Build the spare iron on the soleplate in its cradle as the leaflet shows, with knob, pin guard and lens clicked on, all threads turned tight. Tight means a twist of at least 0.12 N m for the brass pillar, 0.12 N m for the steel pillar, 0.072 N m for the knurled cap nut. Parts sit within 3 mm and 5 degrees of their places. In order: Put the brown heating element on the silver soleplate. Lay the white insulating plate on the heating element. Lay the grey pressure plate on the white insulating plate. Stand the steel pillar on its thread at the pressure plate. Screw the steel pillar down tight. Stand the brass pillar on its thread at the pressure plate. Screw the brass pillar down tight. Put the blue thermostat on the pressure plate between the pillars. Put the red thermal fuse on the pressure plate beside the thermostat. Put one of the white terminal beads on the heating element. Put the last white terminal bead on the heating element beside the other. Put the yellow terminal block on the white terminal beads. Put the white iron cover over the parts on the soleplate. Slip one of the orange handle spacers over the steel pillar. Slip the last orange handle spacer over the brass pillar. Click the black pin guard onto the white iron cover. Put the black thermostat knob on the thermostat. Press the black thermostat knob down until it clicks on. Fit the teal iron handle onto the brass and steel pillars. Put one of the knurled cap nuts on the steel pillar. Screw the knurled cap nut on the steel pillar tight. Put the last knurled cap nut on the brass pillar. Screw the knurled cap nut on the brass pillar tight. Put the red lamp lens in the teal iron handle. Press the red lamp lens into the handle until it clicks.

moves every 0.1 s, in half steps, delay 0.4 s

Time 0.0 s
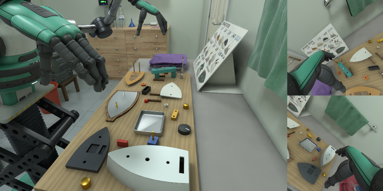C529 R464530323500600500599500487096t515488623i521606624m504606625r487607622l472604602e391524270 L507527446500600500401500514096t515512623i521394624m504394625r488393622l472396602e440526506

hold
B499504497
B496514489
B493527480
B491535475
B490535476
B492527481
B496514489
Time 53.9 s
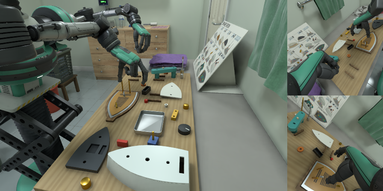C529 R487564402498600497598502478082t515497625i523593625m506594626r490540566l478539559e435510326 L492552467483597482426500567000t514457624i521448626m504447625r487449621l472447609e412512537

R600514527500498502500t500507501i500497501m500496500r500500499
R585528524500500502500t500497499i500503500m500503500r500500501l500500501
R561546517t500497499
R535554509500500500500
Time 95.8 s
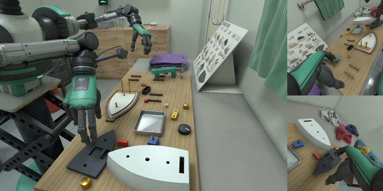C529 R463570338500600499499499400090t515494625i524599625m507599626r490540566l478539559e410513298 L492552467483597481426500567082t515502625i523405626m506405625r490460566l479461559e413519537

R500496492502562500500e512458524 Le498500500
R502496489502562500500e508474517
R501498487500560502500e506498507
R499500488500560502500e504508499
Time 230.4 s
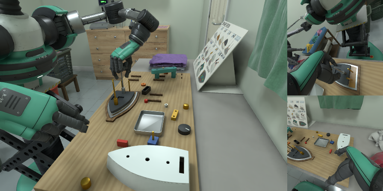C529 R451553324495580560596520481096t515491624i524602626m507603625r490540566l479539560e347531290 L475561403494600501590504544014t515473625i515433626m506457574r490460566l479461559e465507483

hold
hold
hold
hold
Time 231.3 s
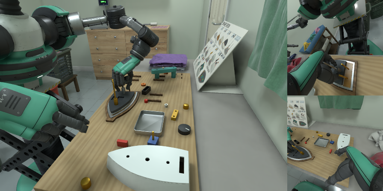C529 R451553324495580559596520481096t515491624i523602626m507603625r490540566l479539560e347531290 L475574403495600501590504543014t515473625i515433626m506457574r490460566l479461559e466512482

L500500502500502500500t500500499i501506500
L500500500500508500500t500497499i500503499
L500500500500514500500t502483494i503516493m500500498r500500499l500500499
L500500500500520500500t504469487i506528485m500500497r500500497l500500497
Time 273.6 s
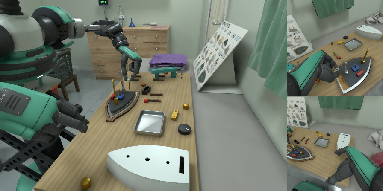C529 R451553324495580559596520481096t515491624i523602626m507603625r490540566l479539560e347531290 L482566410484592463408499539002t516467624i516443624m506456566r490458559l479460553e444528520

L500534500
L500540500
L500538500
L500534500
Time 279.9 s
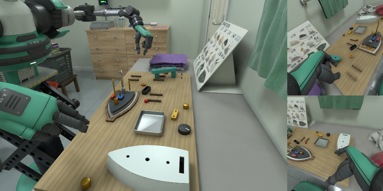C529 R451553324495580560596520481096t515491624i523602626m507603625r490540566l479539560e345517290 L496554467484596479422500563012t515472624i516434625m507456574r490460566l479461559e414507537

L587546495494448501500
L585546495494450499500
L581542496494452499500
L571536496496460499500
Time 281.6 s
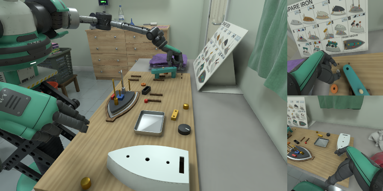C529 R451553324495580560596520481096t515491624i523602626m507603625r490540566l479539560e345517290 L540578463505593463401500488013t515473624i516434626m507456574r490460566l479461559e440519520

hold
hold
L498502498t500494500i500505500
L498500498
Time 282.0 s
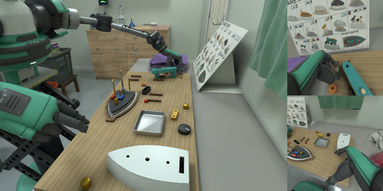C529 R451553324495580560596520481096t515491624i524602626m507603625r490540566l479539560e345517290 L540582463505593463401500488013t515473624i516434626m507456574r490460566l479461559e440520519

Li500505500
Lt499495500i500506500
Lt499495500i500505500
Li500506500
Li501505500
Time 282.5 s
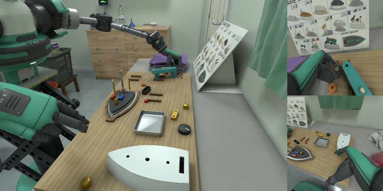C529 R451553324495580560596520481096t515491624i523602626m507603625r490540566l479539560e345517290 L540582463505593463401500488007t516469625i516438626m507456574r490460566l479461559e440520519

Lt500495498i501505498
L500498500t500490496i501509496m500500497r500500497l500499498
L500490500t501486495i502511495l501500497
L500474500t500491497i501508497m500500497r500500497
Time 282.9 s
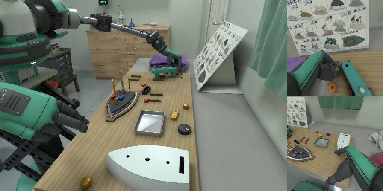C529 R451553324495580560596520481096t515491624i523602626m507603625r490540566l479539560e345517290 L540582463505593463401500488002t515466625i516442626m507456574r490460566l479461559e440520519

L500458498t501495499i501505499m500500497r500500497l501499497
L492442494m500500497r500500497l500499498e496476509
L480434486500502500500m500500497
L456440467500504500500i501506498m500500497r500499498l500499499
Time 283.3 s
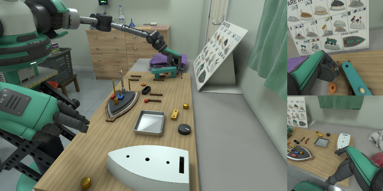C529 R451553324495580560596520481096t515491624i524602626m507603625r490540566l479539560e345517290 L540581463505593463401500488000t515465624i516443625m507456572r490460563l479461557e440520519

L433456449500506500500
L422468437500506500500
L420474434500506500500t501492498i501507498l500500499
L418478434500506502500t501491497i501508497m500500498r499499498
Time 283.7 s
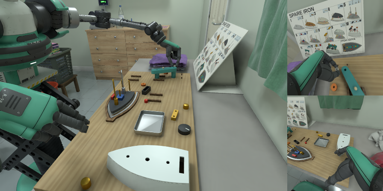C529 R451553324495580560596520481096t515491624i523602626m507603625r490540566l479539560e345517290 L537569461505593463401501488001t515465624i516442626m507456568r490460560l479460555e439516522

L418478434500506502500t501490497i501509497l500499498
L418478436500506500500t501489497i501511496m500499497r500499498
L418478434498506500500i502512496r500499498l500499498
L418478434498508502500t501489496e509492494
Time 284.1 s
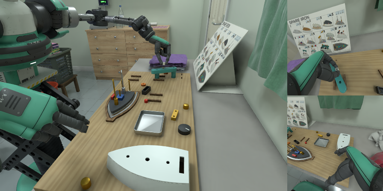C529 R451553324495580560596520481096t515491624i523602626m507603625r490540566l479539560e345517290 L520562448504593463400501492001t515465625i516443626m507456567r490459559l479459554e434514526

L418478434500508502500
L418478434500506500500t501488496i502511496m500500499
L418480434500506500500
L420486436500506502500
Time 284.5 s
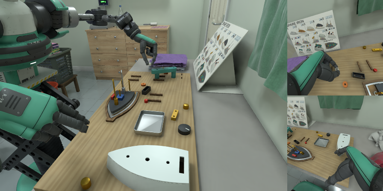C529 R451553324495580560596520481096t515491624i524602626m507603625r490540566l479539560e345517290 L502558434502593462400501496001t515465625i516443625m507455564r490457557l478458552e433513526

L425496441500506502500
L443522455t501490498i501509497r500499499
L465544473500504500500t501491498i501508497e516514480
L483548487t501492498i501507498
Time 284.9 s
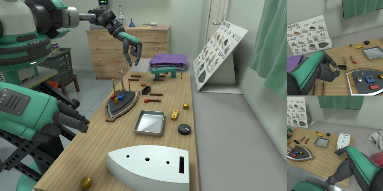C529 R451553324495580560596520481096t515491624i524602626m507603625r490540566l479539560e345517290 L484553420501593463400501501001t515465624i516443626m507455563r490457556l478458551e438513523

L495538497t501495498i501505498m500500501r500501501l500500501
L498522500m500501502r500501502l501501502
L500506500m500501503r500501503
Ll501501502
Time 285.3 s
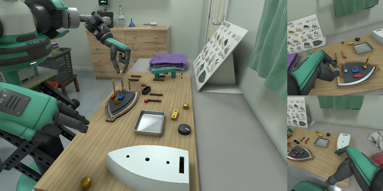C529 R451553324495580560596520481096t515491624i524602626m507603625r490540566l479539560e345517290 L474559411499593463400501504001t515465625i516443625m507455563r490457556l478458551e444516517

hold
hold
L500504502
L500508502
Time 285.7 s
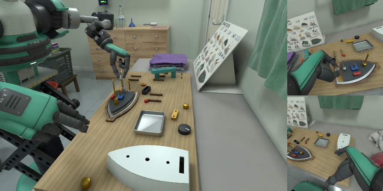C529 R451553324495580560596520481096t515491624i523602626m507603625r490540566l479539560e345517290 L473563411499593463400501504001t516466624i516443625m507456565r490458558l479459553e444518516

L500508502
L500506502
L500504500
L500504500
L500506500
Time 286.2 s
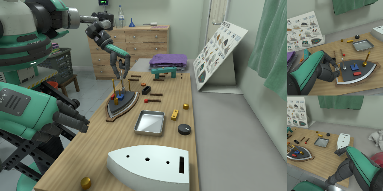C529 R451553324495580560596520481096t515491624i523602626m507603625r490540566l479539560e345517290 L473564411499593463400501504001t516466624i516443625m507456566r490458559l479459554e443518516

L500506500
L500506500
L500506500
hold
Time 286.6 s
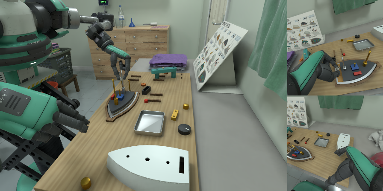C529 R451553324495580560596520481096t515491624i523602626m507603625r490540566l479539560e345517290 L474565411499593463400501504001t516466624i516443625m507456566r490458559l479459554e443519517

hold
hold
L500512500
L500524500
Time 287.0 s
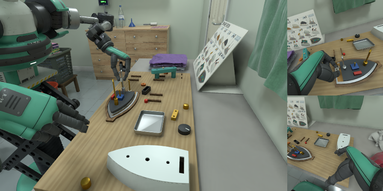C529 R451553324495580560596520481096t515491624i523602626m507603625r490540566l479539560e345517290 L474566411499593463400501504002t516466624i516443625m507456566r490458559l479459554e443519517

L500534502
L500538500
L500540500
L500534500
L500526500
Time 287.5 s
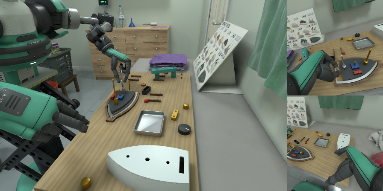C529 R451553324495580560596520481096t515491624i523602626m507603625r490540566l479539560e345517290 L473569411499593463400501504002t516466624i516443625m507456566r490458559l479459554e443520516

L500520500
L498512502
hold
L500500500
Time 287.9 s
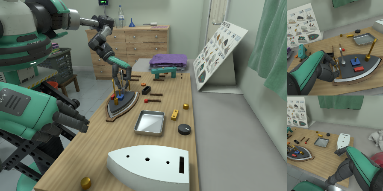C529 R451553324495580560596520481096t515491624i524602626m507603625r490540566l479539560e345517290 L474577411499593463400501504002t516466624i516443625m507456566r490458559l479459554e442524516

hold
Lt500495499i500504499m500500501
L500498500t500498500i500501500
Lt500501500i500499500m500500499
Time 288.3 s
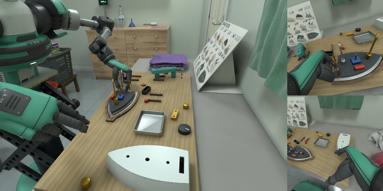C529 R451553324495580560596520481096t515491624i524602626m507603625r490540566l479539560e345517290 L473580412499593462400501504002t516466624i516443625m507456566r490458559l479459554e442525516

L500496500t500502500i500499500m500500499
Lt500502500i500498500
L500494500t500503500i500498500
L500492500i500497500e504490499
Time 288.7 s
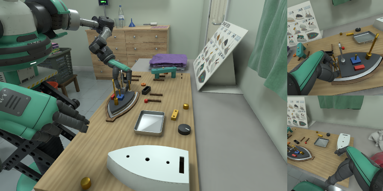C529 R451553324495580560596520481096t515491624i523602626m507603625r490540566l479539560e345517290 L473580412499593463400501504002t516466624i516442625m507456566r490458559l479459554e442525516

L500478500i500497500m500500502r500500502l500500502
L500464500i499497500r500500503
L500454500m499500507r500499503
L498452500t499500500r500500502l500500502
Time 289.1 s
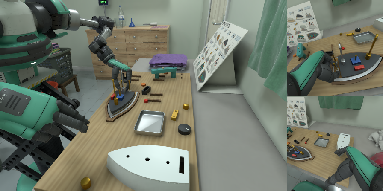C529 R451553324495580560596520481096t515491624i524602626m507603625r490540566l479539560e345517290 L474579411499593462400501504005t516468625i516440625m507456565r490458559l479459554e442525516

L500448500m499500505r500500502
L500448500l500500502
L503442497500504500500m500500502r500500502
L508434492500506500500r500501501e508470498
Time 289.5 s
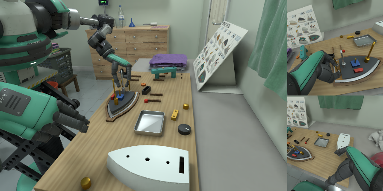C529 R451553324495580560596520481096t515491624i523602626m507603625r490540566l479539560e345517290 L474572411499593462400501504008t516470624i515437625m507456568r490458562l478459556e443522516

L524432480500508502500l500501501e519468483
L542438466502510502500r500501501e530474469
L559470452502512500500e537492455
L571506443500512500500r500501501l501500501e537506447
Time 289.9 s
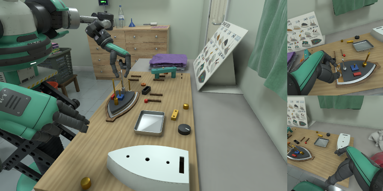C529 R451553324495580560596520481096t515491624i524602626m507603625r490540566l479539560e345517290 L474561411499593463400501505009t515470624i515437625m506456573r490458564l478460558e443518517

L575534440500514500500r500501501l501500501e535516445
L571544443502514500500
L569552443502512498500
L569550443500512498500
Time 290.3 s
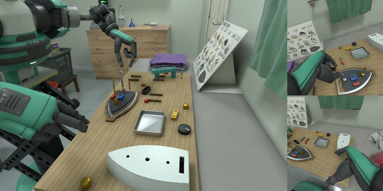C529 R451553324495580559596520481096t515491624i523602626m507603625r490540566l479539560e345517290 L482549405496593464401501512009t515470624i515437625m506456574r490459565l478460559e449513511

L570552445500512498500
L570552445500512498500e520516432
L568552446500512498500
L564548449502510498500
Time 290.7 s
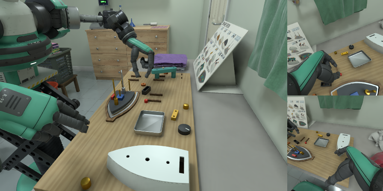C529 R451553324495580559596520481096t515491624i523602626m507603625r490540566l479539560e345517290 L495556394492594466402499521009t515470624i515437625m506456574r490460566l479460559e456516498

L556544457502508498500
L545536463500506498500
L535526472500504498500
L524520480500504498500
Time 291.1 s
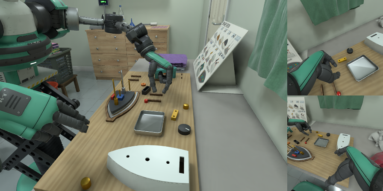C529 R451553324495580559596520480096t515491624i523602626m507603625r490540566l479539560e345517290 L512568380489594467405500532009t515470624i515437625m506456574r490460566l479460559e461520483

L512512491
L504506499
hold
hold
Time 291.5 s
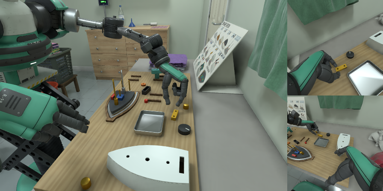C529 R451553324495580559596520481096t515491624i524602626m507603625r490540566l479539560e345517290 L522575372487594468407500537009t515470624i515437625m506456574r490460566l479460559e462523470

hold
hold
L500514500t500504500i500496500
L500528500
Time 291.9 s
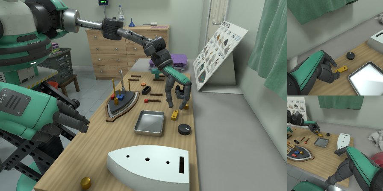C529 R451553324495580560596520481096t515491624i524602626m507603625r490540566l479539560e345517290 L524577371487594468407500538009t515470624i515437625m506456574r490460566l479460559e462524467

L500530500500498500500
L500522500
L498514500
hold
hold
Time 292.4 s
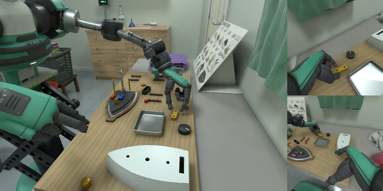C529 R451553324495580560596520481096t515491624i523602626m507603625r490540566l479539560e345517290 L524580370487594468407500538013t515473625i515434625m506456574r490460566l479460559e461526467

hold
L502500500t500497500i500503500
L500498500t500495500i500505500
L500496500i500505500
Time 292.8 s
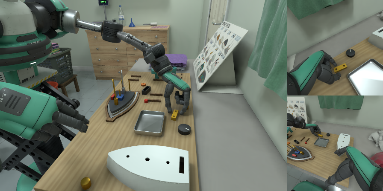C529 R451553324495580560596520481096t515491624i523602626m507603625r490540566l479539560e345517290 L524582370488594468407500537014t515473624i515433625m506456574r490460566l479460559e461527466

Lt500495500i500505500
Lt500496500i500505500
Lt500496500i500506500
Lt500497499i500504499
Lt501490497i502511496m500500498r500500498l500500498
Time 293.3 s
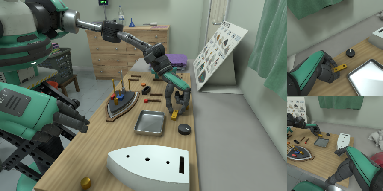C529 R451553324495580560596520481096t515491624i523602626m507603625r490540566l479539560e345517290 L524582370488594468407500537007t515469624i515437626m506456574r490460566l479460559e461527466

L500496500t502482494i503517493m500500497r500500497
L500490500t502480492i503519492l501500497e502488502
L500474500500502500500t502479492m500500497r500500497
L498460502500506500500i503519493m500500497r500500497l501500498
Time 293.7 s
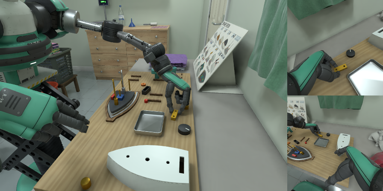C529 R451553324495580560596520481096t515491624i523602626m507603625r490540566l479539560e345517290 L524582370488594468407500537005t515468625i515440626m506456574r490460566l479460559e461527466

L493446506500516500500t502480493m500500497l500500498
L485438514500528500500m500500497r500500497l500500498
L464440533500542500500
L447446549500552500500m500500497r500500497l500500498
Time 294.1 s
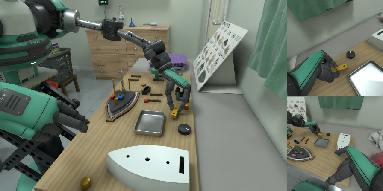C529 R451553324495580560596520481096t515491624i523602626m507603625r490540566l479539560e345517290 L524579370488594468407500537003t515466624i516441625m506456571r490460563l479460557e461525467

L437454557500558502500
L433460558500560502500
L433462556500560502500i504520492m500500497r499499499l500499498e490496547
L435464556500562502500e490494539
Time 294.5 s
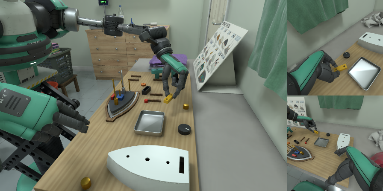C529 R451553324495580560596520481096t515491624i523602626m507603625r490540566l479539560e345517290 L518566376481594473419501559003t515466624i516441626m506456568r491460559l479460554e462521473

L435464558498562502500e492496530
L433464558500562502500m500499499r500499499l500499499
L431464558500560502500
L429468559500558502500t505481493r500499499
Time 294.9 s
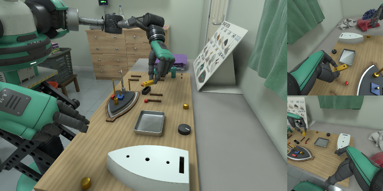C529 R451553324495580560596520481096t515491624i523602626m507603625r490540566l479539560e345517290 L506559387472594482447500585003t515466624i516441626m506456565r491460558l479460553e460521486

L436494553501554504500
L448524544503548503500
L471548525502530502500r500498499
L490560508500512502500e496518501
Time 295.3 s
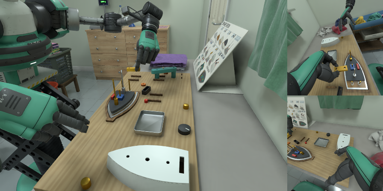C529 R451553324495580560596520481096t515491624i523602626m507603625r490540566l479539560e345517290 L490550401467595498494500600003t513465624i519441626m506455563r490459556l478459551e458520492

L498554500
L500538500t505481493
L500520500
hold
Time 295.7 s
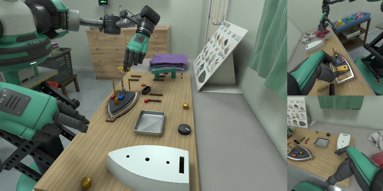C529 R451553324495580560596520481096t515491624i524602626m507603625r490540566l479539560e345517290 L481556409468594507522500598003t514466624i519441626m506455563r490457556l478458551e456522495

hold
Lt506481493
hold
L500500500500494500500
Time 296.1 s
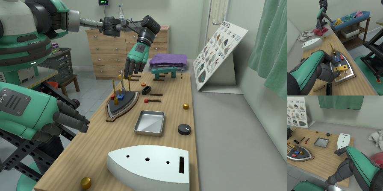C529 R451553324495580560596520481096t515491624i524602626m507603625r490540566l479539560e345517290 L481563409467594507522500598003t515466624i519441626m506455563r490457555l478458551e456525495

L500500502500490500500
L500500502498488498500
L500500502498486498500
L502502502498486500500
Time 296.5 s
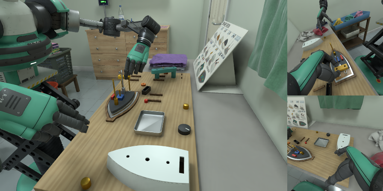C529 R451553324495580560596520481096t515491624i523602626m507603625r490540566l479539560e345517290 L481563409467594507522500598003t518466624i519441626m506455563r490457555l478458551e456525495

L502502502498488500500
L502502502498488500500
L500500500500488498500
L500500500500492500500
